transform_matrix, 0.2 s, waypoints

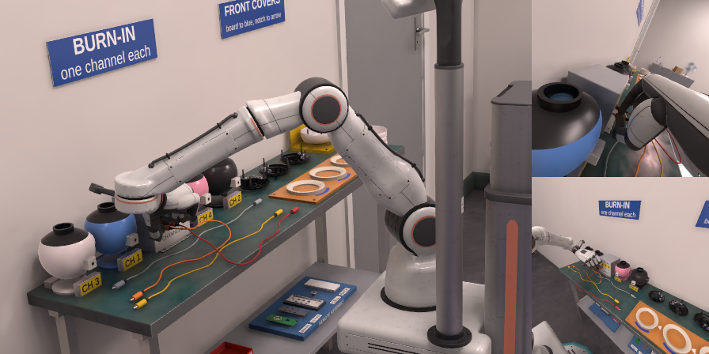R 614 187 857, 31 -33 -89, 3 -93 36, 0, tips 25 52 154, 26 78 157, 9 64 89, -14 61 79, -31 60 72. Base. Camera -492 1557 1537, 49 -82 -31, -87 -49 -7
matrix: 0.950 0.027 0.311 0.614 0.135 -0.934 -0.330 0.187 0.282 0.356 -0.891 0.857; gripper: 0.000; thumb: 0.025 0.052 0.154; index: 0.026 0.078 0.157; middle: 0.009 0.064 0.089; ring: -0.014 0.061 0.079; little: -0.031 0.060 0.072
base: 0.000 0.000 0.000

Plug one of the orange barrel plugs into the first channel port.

matrix: 0.949 0.028 0.315 0.616 0.137 -0.934 -0.329 0.189 0.285 0.356 -0.890 0.858; thumb: 0.026 0.060 0.151; index: 0.027 0.072 0.154; ring: -0.015 0.061 0.079
